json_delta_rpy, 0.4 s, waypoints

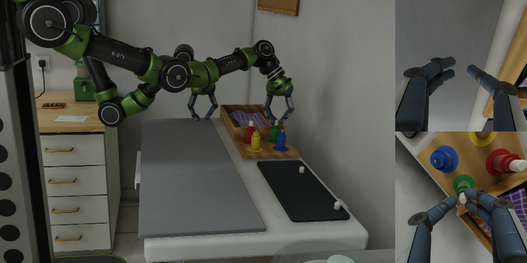R 780 1 103, 2 -5 -100, -86 50 -4, 11, tips 0 -14 146, 12 14 147, -12 13 146. L 530 122 80, 0 0 -100, 100 1 0, 19, tips 0 18 145, 12 -17 146, -12 -17 146. Base. Camera 342 -1245 513, 12 93 -34, 99 -12 2

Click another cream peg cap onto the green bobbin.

{"right": {"position": {"x": -1.5, "y": 1.3, "z": 7.2}, "rotation": {"roll": 0.8, "pitch": 0.5, "yaw": 0.0}, "grip": 0.11, "thumb": {"thumb_x": 0.0, "thumb_y": -0.9, "thumb_z": -0.1}, "index": {"index_x": 0.0, "index_y": 1.5, "index_z": -1.0}, "middle": {"middle_x": 0.0, "middle_y": 1.6, "middle_z": 0.0}}, "left": {"position": {"x": -0.1, "y": 0.0, "z": 0.1}, "rotation": {"roll": 0.1, "pitch": 0.0, "yaw": 0.0}, "thumb": {"thumb_x": 0.0, "thumb_y": 0.1, "thumb_z": 0.0}, "index": {"index_x": 0.0, "index_y": -0.1, "index_z": 0.0}, "middle": {"middle_x": 0.0, "middle_y": -0.1, "middle_z": -0.1}}}
